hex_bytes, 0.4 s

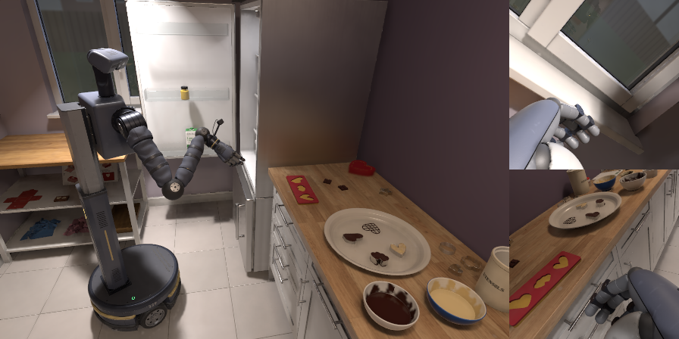R -55 614 1325, 65 64 41, 47 8 -88, 65, tips 15 -12 123, 21 68 125, 4 67 125, -12 50 118, -25 51 106. L -907 622 2185, 91 14 39, 40 0 -92, 57, tips 15 -11 125, 21 -83 125, 4 -83 125, -13 -83 122, -27 -85 109. Base. Camera 764, 1 45 89, 100 -2 0

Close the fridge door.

80080080080080080052480080080080080080080080080080080080080080080073D82E8AB6EF8058297D380B79F7FA7FF84580080082F7FD80081A8018058217FE800800800
